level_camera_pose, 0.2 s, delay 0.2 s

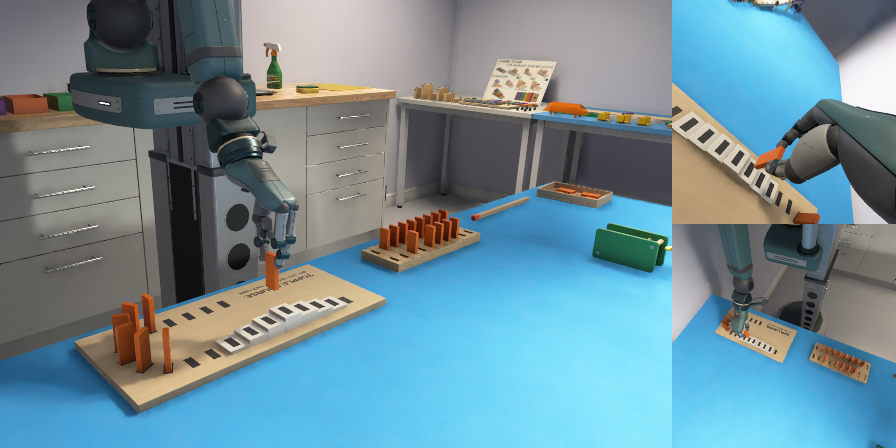R -86 303 770, -4 100 -6, 69 -2 -72, 9, tips 15 29 125, 15 62 126, 7 44 68. Base. Camera 433, 1 31 95, 100 -2 0
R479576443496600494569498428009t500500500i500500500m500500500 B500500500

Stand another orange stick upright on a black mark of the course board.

R479576443496600493569498428000t501507498i500495499 B596500500
